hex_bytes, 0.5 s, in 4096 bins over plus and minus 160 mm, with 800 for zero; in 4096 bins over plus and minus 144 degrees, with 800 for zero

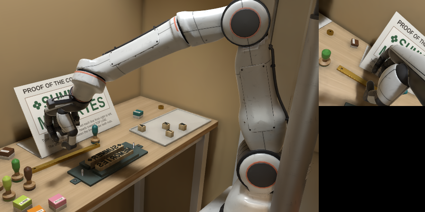R -283 517 921, -2 100 1, -72 -2 69, 12, tips 24 42 155, 25 91 156, 9 62 105, -14 57 94, -30 56 85. Base. Camera 571, 2 37 93, 100 -5 0

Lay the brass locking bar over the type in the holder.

7FD80995D800800800E89800800800800800800800800800800800800800800800800800800
